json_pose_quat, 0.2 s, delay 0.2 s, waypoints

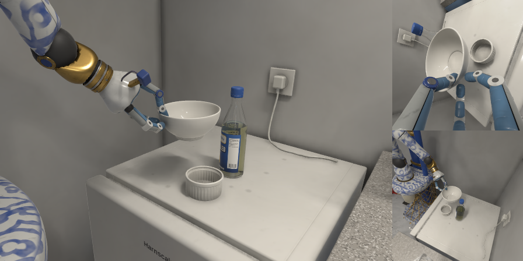R 106 473 1028, 30 73 -61, -22 -57 -79, 16, tips 0 -5 145, 15 15 143, -14 16 143. Camera 554 37 1226, -59 73 -34, 78 63 3
{"arm": {"position": [0.106, 0.473, 1.028], "rotation": [0.434, -0.881, 0.169, -0.087], "gripper": 0.016, "thumb": [0.000, -0.005, 0.145], "index": [0.015, 0.015, 0.143], "middle": [-0.014, 0.016, 0.143]}}

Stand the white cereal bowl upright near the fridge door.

{"arm": {"position": [0.042, 0.482, 0.976], "rotation": [0.434, -0.876, 0.186, -0.097], "gripper": 0.002, "thumb": [0.000, 0.014, 0.133], "index": [0.005, 0.000, 0.136], "middle": [-0.005, -0.001, 0.135]}}
